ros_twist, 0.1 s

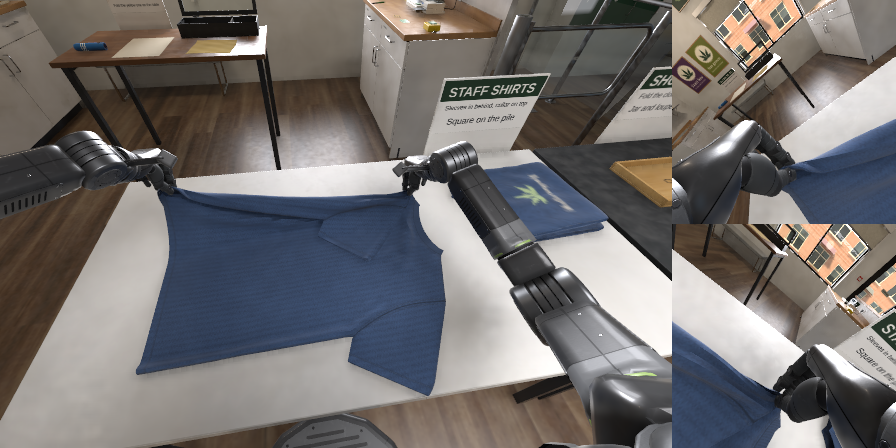R 653 -304 76, 14 0 -99, 99 0 14, 0, tips 11 35 124, 21 49 125, 1 50 127, -12 47 122, -28 49 109. L 658 301 152, 19 0 -98, -98 0 -19, 0, tips 16 -36 125, 22 -50 126, 5 -51 126, -13 -47 121, -28 -49 109. Base. Head -9 46. Camera 90 -12 589, 66 -11 -74, -15 -99 1

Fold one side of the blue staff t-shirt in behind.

right_twist: {linear: {x: 0.109, y: 0.000, z: -0.070}, angular: {x: 0.05, y: 0.10, z: -0.07}}
right_gripper: {position: 0.000}
right_thumb: {thumb_x: 0.000, thumb_y: 0.000, thumb_z: 0.000}
right_index: {index_x: 0.000, index_y: 0.000, index_z: 0.000}
right_middle: {middle_x: 0.000, middle_y: 0.000, middle_z: 0.000}
right_ring: {ring_x: 0.000, ring_y: 0.000, ring_z: 0.000}
right_little: {little_x: 0.000, little_y: 0.000, little_z: 0.000}
left_twist: {linear: {x: 0.102, y: -0.011, z: -0.089}, angular: {x: -0.08, y: 0.08, z: -0.01}}
left_gripper: {position: 0.000}
left_thumb: {thumb_x: 0.000, thumb_y: 0.000, thumb_z: 0.000}
left_index: {index_x: 0.000, index_y: 0.000, index_z: 0.000}
left_middle: {middle_x: 0.000, middle_y: 0.000, middle_z: 0.000}
left_ring: {ring_x: 0.000, ring_y: 0.000, ring_z: 0.000}
left_little: {little_x: 0.000, little_y: 0.000, little_z: 0.000}
cmd_vel: {linear: {x: 0.000, y: 0.000}, angular: {z: 0.00}}
head: {pan: 0.00, tilt: 0.00}
